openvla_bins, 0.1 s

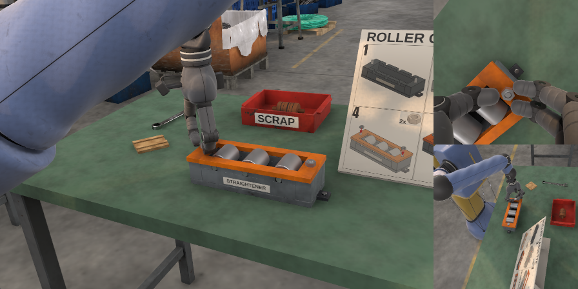R -24 4 914, 8 90 42, -24 -39 89, 16, tips 0 -20 159, 15 19 160, -15 18 160. Base. Camera 1306, -8 -90 -42

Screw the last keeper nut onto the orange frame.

129 128 128 125 95 113 28 128 128 128 128 128 128 128 128 128 128 128 128
